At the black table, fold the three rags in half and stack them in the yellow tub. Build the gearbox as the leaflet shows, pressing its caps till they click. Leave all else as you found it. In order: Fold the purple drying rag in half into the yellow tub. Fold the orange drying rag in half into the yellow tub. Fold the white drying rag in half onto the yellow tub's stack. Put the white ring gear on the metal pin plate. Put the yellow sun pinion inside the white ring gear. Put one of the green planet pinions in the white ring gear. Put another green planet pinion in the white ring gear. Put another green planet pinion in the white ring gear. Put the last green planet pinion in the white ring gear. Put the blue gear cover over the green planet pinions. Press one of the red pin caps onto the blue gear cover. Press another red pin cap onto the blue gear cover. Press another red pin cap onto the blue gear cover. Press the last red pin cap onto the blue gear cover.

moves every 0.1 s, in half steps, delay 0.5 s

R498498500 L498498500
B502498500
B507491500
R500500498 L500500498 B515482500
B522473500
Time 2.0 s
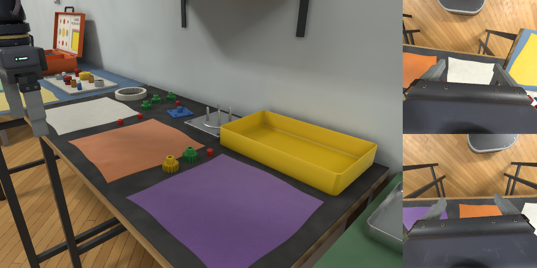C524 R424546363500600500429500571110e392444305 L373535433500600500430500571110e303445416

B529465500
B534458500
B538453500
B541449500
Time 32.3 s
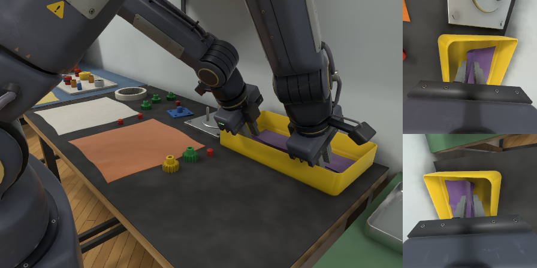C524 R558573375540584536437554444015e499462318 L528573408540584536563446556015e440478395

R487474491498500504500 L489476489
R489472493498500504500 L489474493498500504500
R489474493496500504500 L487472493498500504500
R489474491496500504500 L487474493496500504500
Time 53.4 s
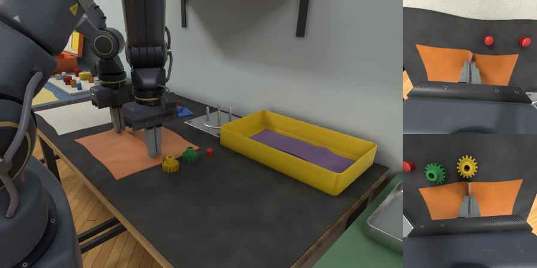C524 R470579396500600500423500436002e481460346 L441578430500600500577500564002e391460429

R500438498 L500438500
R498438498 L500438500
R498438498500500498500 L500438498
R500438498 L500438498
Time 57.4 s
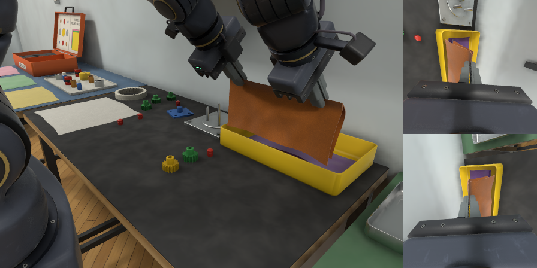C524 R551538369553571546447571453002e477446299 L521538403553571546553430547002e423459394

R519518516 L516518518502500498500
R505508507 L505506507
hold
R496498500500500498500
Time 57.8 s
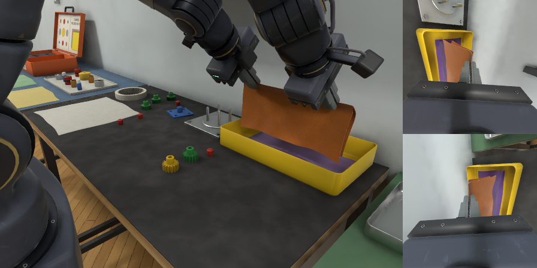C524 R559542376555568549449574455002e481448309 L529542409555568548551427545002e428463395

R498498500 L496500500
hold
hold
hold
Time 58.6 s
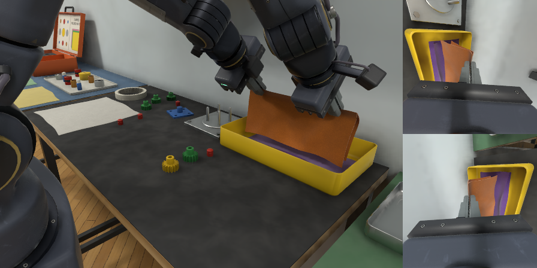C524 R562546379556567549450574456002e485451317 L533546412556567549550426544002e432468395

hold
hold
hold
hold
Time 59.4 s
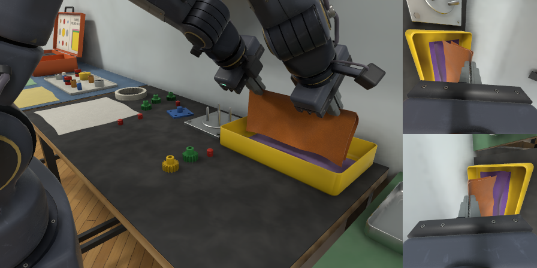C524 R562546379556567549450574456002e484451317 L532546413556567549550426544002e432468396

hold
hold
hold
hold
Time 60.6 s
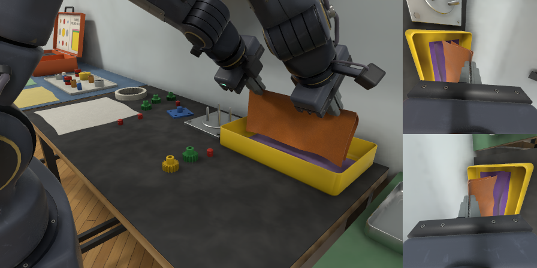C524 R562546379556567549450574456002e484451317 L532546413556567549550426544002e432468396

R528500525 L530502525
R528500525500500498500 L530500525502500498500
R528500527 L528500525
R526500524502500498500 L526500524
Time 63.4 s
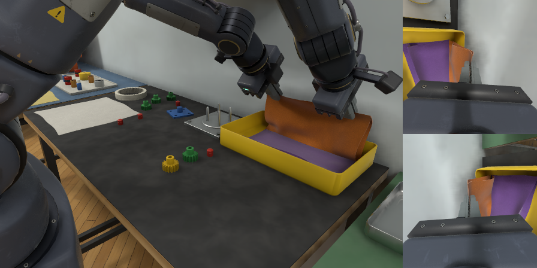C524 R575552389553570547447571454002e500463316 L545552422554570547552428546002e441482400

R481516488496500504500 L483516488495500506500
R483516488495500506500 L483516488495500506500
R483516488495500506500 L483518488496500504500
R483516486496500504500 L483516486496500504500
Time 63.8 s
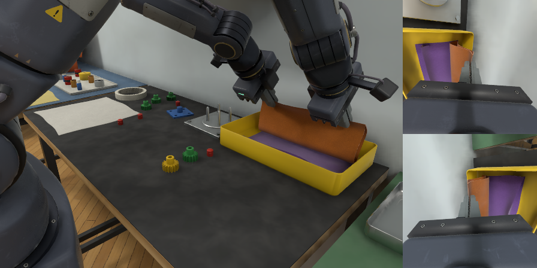C524 R571556386551573545445568452002e500462315 L542556419551573545555432549002e440481400

R483516488496500504500 L483516486496500504500
R483516488496500504500 L483516488496500504500
R483518486495500506500 L483518488495500506500
R483516488 L483518488495500506500e501508510
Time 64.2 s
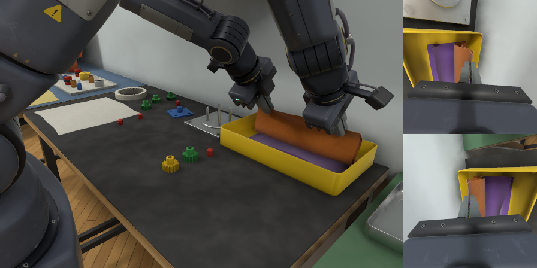C524 R568560383548576543442565450002e500462314 L538560416549576543557435550002e440480400

R483516488496500504500 L483518488496500504500
R483516490496500504500 L483516488496500504500
R487514491498500504500 L487512491498500504500
R491510493498500504500 L491508493
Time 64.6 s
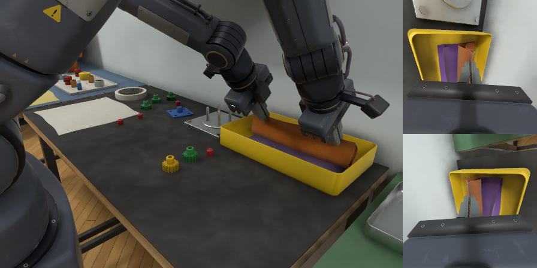C524 R565563381547579541441562448002e500462315 L536563414547579540559438552002e440480400

L494504497500500502500
R496498500
hold
hold
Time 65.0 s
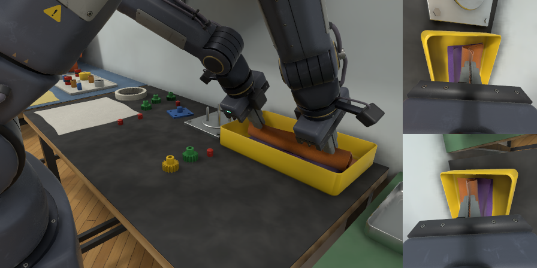C524 R563567378544581539439559446002e500463315 L533567411544581538561442554002e440481402

L496498500
R494502497 L494500497
R492504495 L494504495498500500500
R492506495 L492506495498500502500
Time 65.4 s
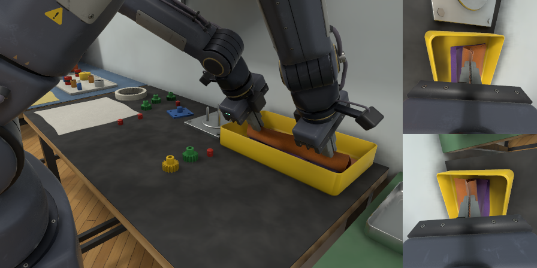C524 R562568378543582538438557446002e501463314 L532568411543582538562443554002e440481402

R492506495498500502500 L490508495
R490508495 L490508495498500502500
R490508495498500502500 L493508493
R490508495 L492508495498500502500
R492508495498500502500 L492508495
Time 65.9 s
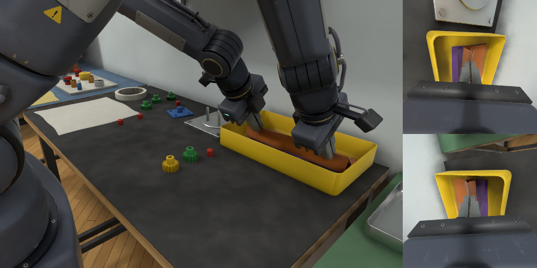C524 R561569377543582538438557446002e501463315 L532569410543582537562443554002e440481401

R491508493 L490508495498500502500
R491508493498500502500 L491508493
R490506495 L493506493498500502500
R492506495498500502500 L492506495
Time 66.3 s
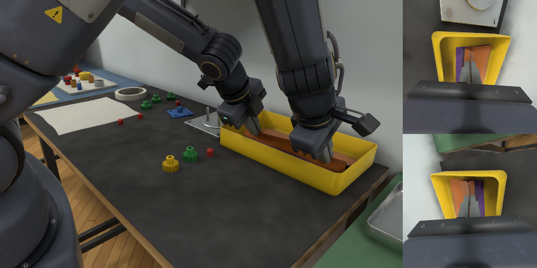C524 R560571376542583537438556445002e501463315 L531571409542583536562445555002e440481402

L494504497
hold
R498498500
hold
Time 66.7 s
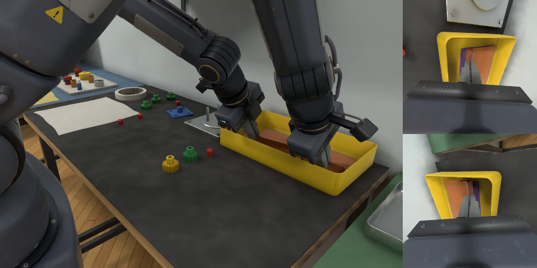C524 R559573375541584536437554444002e501463316 L529573408541584535563446556002e440482402

hold
R496498500500500500512 L496498500500500500512
hold
hold
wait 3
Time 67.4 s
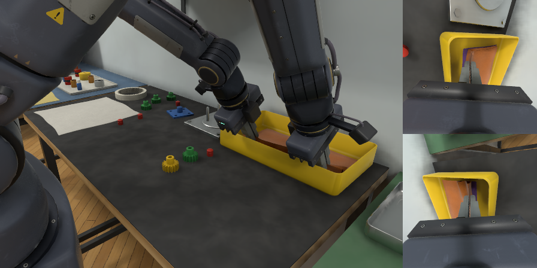C524 R558574374540585535437553444002e501464316 L529574408540585535563447556002e440482402

hold
hold
hold
hold
R498496500
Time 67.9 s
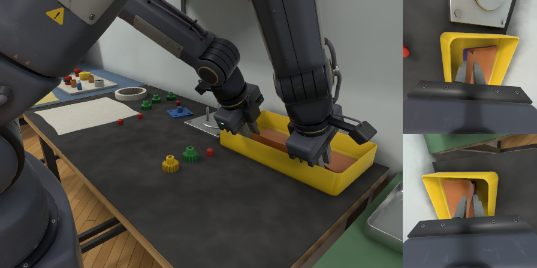C524 R558574374540585535437553444014e501464316 L529574408540585535563447556014e440482401

R494492497 L494492497
R492486495 L490488495500500502500
R489482493500500502500 L489482493498500502500
R487480491 L487478491
R485478491 L487478491498500502500
R485478493498500502500 L487478491
R487478493 L487478493498500504500
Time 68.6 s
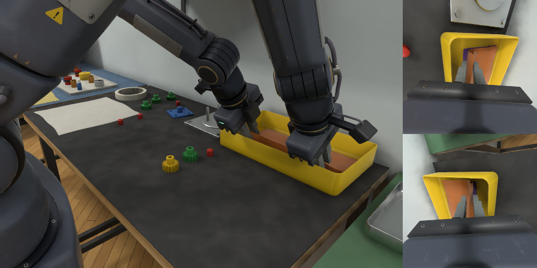C524 R558573374540585535437553444014e501463315 L528573407540585535564447556014e440482401

R489478491498500504500 L489478491498500504500
R489476491498500504500 L489476493498500504500
R489476491496500504500 L489476493496500504500
R487476493496500504500 L489476493496500504500
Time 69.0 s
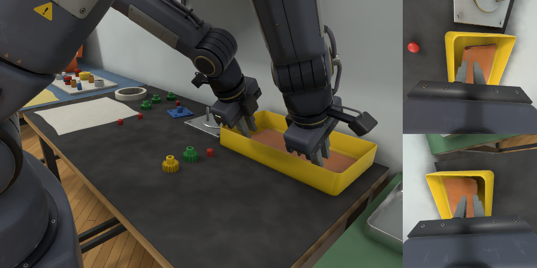C524 R556569372539585535436552444014e500461311 L526569405539586534564449557014e438479402

R489476493495500506500 L489476493496498504500
R491476493495500506500 L489476493498500504500
R491478493496500504500 L491478493496500504500
R492482495498500504500 L492484495498500504500
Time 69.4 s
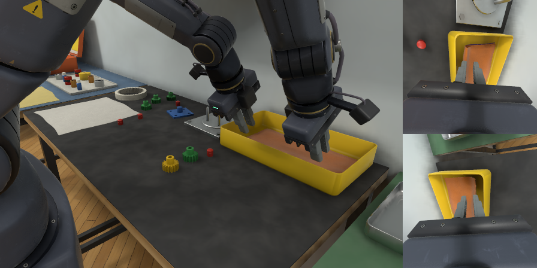C524 R554565370537587533435550443014e498459306 L524565404537587532566451557014e436476402

R492488497 L494488497
hold
L496496500498500500500
R498498500
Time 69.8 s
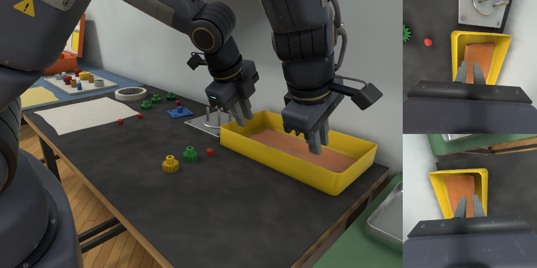C524 R552560369534589530433545441014e496457302 L522560402534589530567455559014e434474403

L498498500500500500500
R490498499498500502533 L488498499500500502533
R466496499493500505500 L466496499495500506500
R438492500489500509500 L438494500491500511500
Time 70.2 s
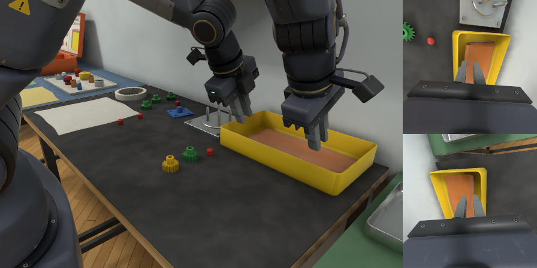C524 R551559368533590530432544441014e495457301 L522558402533590529567456560014e434473403

R410490498487500515500 L410492500487500515500
R396492499484498519500 L393490502484500519500e444470547
R391492504482500518500 L389490506482500518500
R394494517484500517500 L392494518484500517500
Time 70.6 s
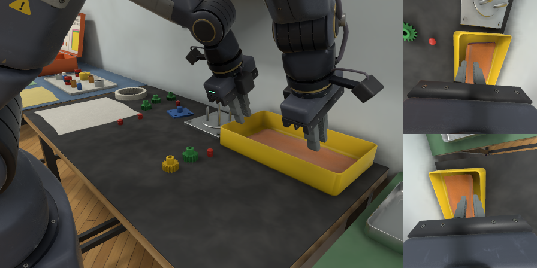C524 R550559368532591529432543440014e495457301 L521558402532591528568457560014e433473404

R396496535489500513500 L396496535489500515500
R401498549491500509500 L401498549491500511500
R406500558493500507500 L406500558493500507500
R412500562495500506500 L412500562495500506500
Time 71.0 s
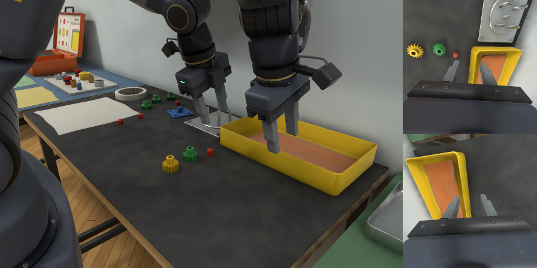C524 R532557368522596519429529436047e490453302 L502557402522596519572471563047e424467410

R414502565495500506500 L414500565495500506500
R416502567495500506500 L414500566495498506500
R417502569 L415502569497498506500
R417502571498500504500 L417502571498500504500
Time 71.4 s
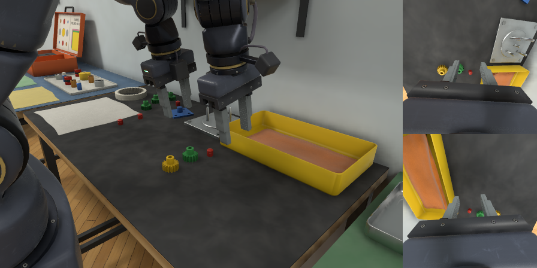C524 R512557375514598511426518435047e487451307 L482556409514598512574482565047e409461419

R419502569498500504500 L419502569498500504500
R419504569 L419502569498500504500
R419504569500498504500 L421502569498500504500
R421502569498498504500 L422502567498500504500
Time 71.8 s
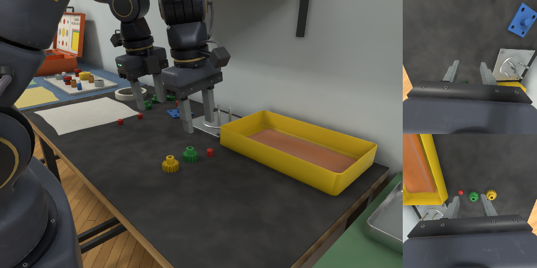C524 R492557390510599508426513434047e486453322 L462557424510599508574487566047e390457425

R419502569498500504500 L419502569498500504500
R419502569 L417500569498500504500e447502503
R422502567498500502500 L419500569
R419502569498500504500 L419500571498500504500
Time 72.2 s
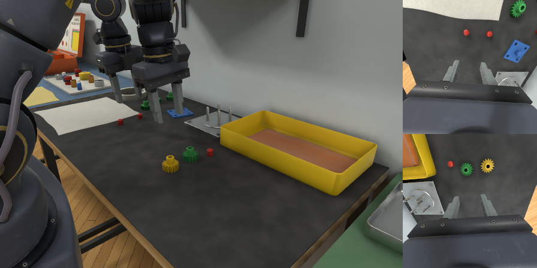C524 R477558403508599506426510434047e484455333 L447557437508599507574490566047e380455426

R419502569498500504500 L419502569
R422502567500500504500 L422502567498500504500
R420504567500500504500 L422502567
R420506567498500504500 L419504569498500504500
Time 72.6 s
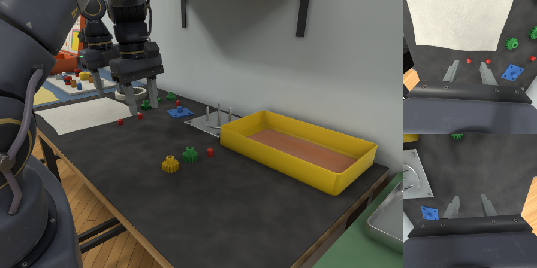C524 R461559418506600504425508434047e478460348 L431558451506600504575493566047e368455426

R422508567 L419506569
R421510569500500502500 L419510569498498504500
R424516565500500504500 L424516565500498504500
R430532558 L432532558500500504500
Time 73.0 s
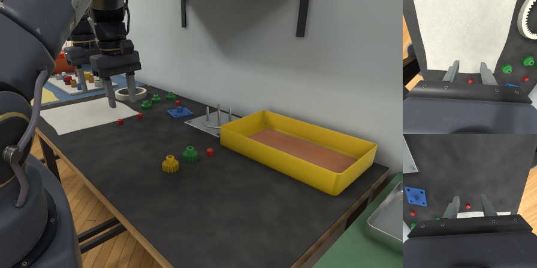C524 R444559432504600502425504434047e468467362 L414559466503600502575496566047e360455426

R457562536500500502500 L457560536
R478578518 L478578516500500502500
R496570504 L494570503
R500546498 L500544500
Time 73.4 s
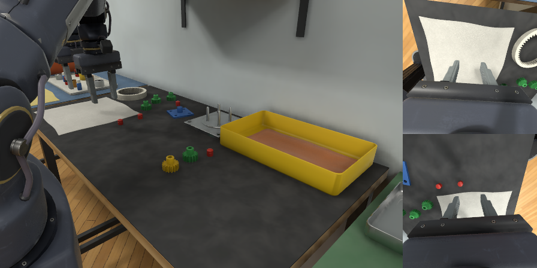C524 R427562447502600500425502434047e455478375 L397561481501600501575499566047e356458428

R500522496 L498520496
hold
hold
hold
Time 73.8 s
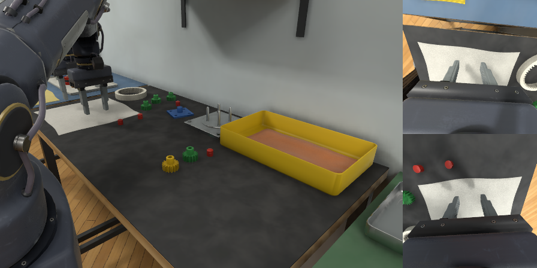C524 R419575454500600499425500434047e445493383 L389574488500600499575500566047e354465435

hold
hold
R502498496 L504498496
hold
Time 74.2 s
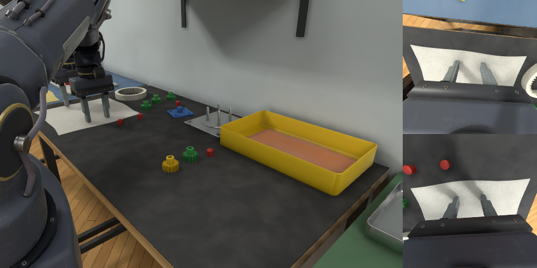C524 R419579454500600500425500434047e445495384 L389578488500600500575500566047e355468438

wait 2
R500500496
R500504498 L500504496
R502508500 L500512496
R502510500 L500516498
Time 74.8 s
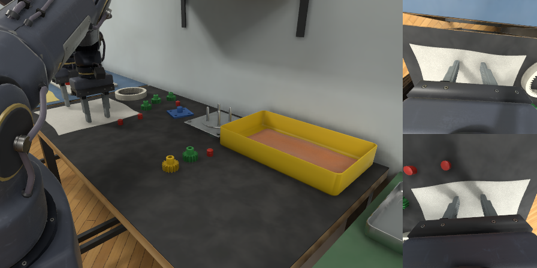C524 R419579453500600500425500434047e446495384 L389578488500600500575500566047e355468438

R502512498500500500497 L500514498
R502510500500500500496
R502510500500500500509 L500510498
R500508500 L500508498
R500508498 L500506498
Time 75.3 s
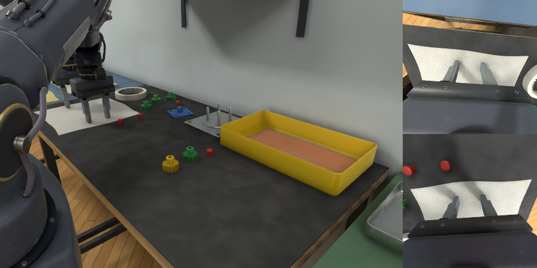C524 R419580454500600500425500434047e445496384 L389579487500600500575500566047e355469439

R500506498 L500504498
hold
hold
hold
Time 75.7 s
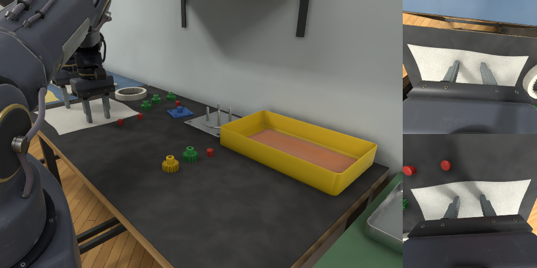C524 R419580454500600500425500434045e445496384 L389579487500600500575500566047e355469439

R500504498 L500502498
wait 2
R500504498500498500490 L500504498500500500490
R500506498500500500490 L500504498500500500490
R500506498500500500490 L500502498500500500490
R498506496500500500490
R498506496500500500490 L500504498
L500504498500500500490
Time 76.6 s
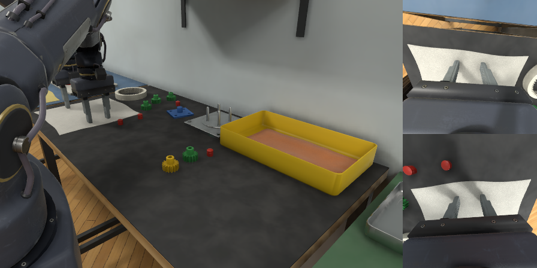C524 R419580454500600500425500434046e445496384 L389579487500600500575500566047e355469439

L500504498500500500490
L500504498500500500490
R500506498500500500497
hold
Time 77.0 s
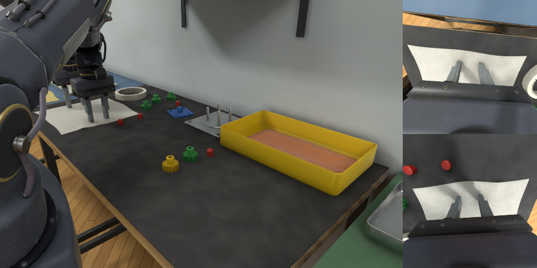C524 R419580454500600500425500434037e445496384 L389579488500600500575500566038e355469439

L498504496500500500497
R500498498 L500498498
hold
hold
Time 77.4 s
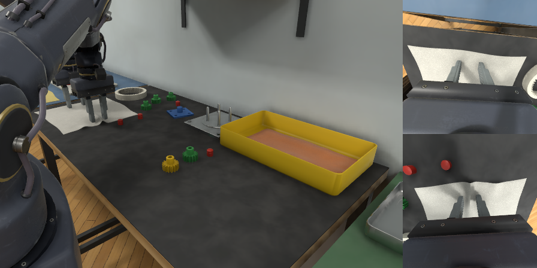C524 R419580454500600500425500434025e445496384 L389579488500600500575500567032e355469439

hold
hold
R500500498 L500500498
R500504498 L500502498
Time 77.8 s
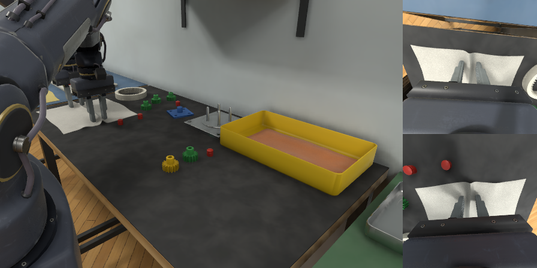C524 R419580454500600499425500434024e445496384 L389579488500600500575500567026e355469439

R500508498 L500504498
R500510498
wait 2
R500508498500500500490 L500504498500500500490
R500506498500500500490 L500504498500500500490
R500506498500500500490 L500504498500500500490
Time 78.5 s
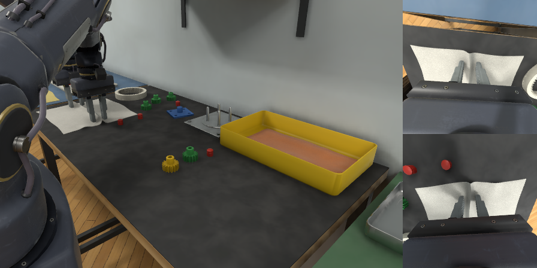C524 R419580454500600500425500434024e445496384 L389579488500600500575500567026e355469439

hold
R498504496500500500492 L500504498500500500490
R498504496500500500492 L498504496500500500492
L498504496500500500492
R500506496500500500495 L498504498500500500492
L500502498500500500495
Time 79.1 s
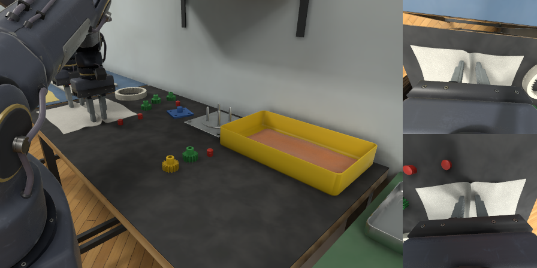C524 R419580454500600500425500434016e445497384 L389579488500600500575500567024e356469439

hold
R500504496 L500504496
hold
hold
